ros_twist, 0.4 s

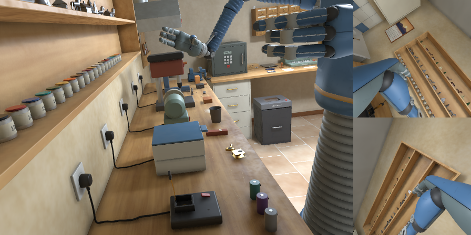R 825 -271 497, 23 96 16, 87 -27 42, 154, tips 26 -17 196, 37 167 199, 7 168 200, -22 168 194. L 621 531 525, 77 -64 4, -63 -77 -3, 132, tips 26 17 196, 32 -166 198, 7 -115 188, -22 -125 192. Camera 884 1206 555, 1 -95 -32, -99 3 -12

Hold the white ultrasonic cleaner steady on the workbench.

right_twist: {linear: {x: 0.000, y: 0.000, z: 0.000}, angular: {x: 0.00, y: 0.00, z: 0.00}}
right_gripper: {position: 0.154}
right_thumb: {thumb_x: 0.000, thumb_y: 0.000, thumb_z: 0.000}
right_index: {index_x: 0.000, index_y: 0.000, index_z: 0.000}
right_middle: {middle_x: 0.000, middle_y: 0.000, middle_z: 0.000}
right_ring: {ring_x: 0.000, ring_y: 0.000, ring_z: 0.000}
left_twist: {linear: {x: 0.000, y: 0.000, z: 0.000}, angular: {x: 0.00, y: 0.00, z: 0.00}}
left_gripper: {position: 0.110}
left_thumb: {thumb_x: 0.000, thumb_y: 0.000, thumb_z: 0.000}
left_index: {index_x: -0.004, index_y: 0.000, index_z: 0.000}
left_middle: {middle_x: 0.004, middle_y: 0.039, middle_z: -0.087}
left_ring: {ring_x: 0.007, ring_y: 0.057, ring_z: -0.146}
